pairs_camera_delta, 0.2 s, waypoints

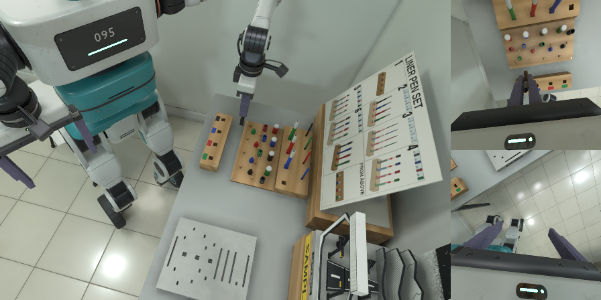R -358 30 619, -7 55 83, -75 52 -41, 128. L 60 -128 919, -6 56 82, -24 79 -56, 12. Base. Camera 817, 7 -55 -83

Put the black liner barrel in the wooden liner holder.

R: position x=+0 y=+0 z=+0 rotation rx=-0.1 ry=+0.0 rz=+0.0 | L: position x=-37 y=-20 z=+20 rotation rx=+0.5 ry=-0.4 rz=+0.3 grip=-11 | base forward=+0 left=+0 turn_left=+0.0
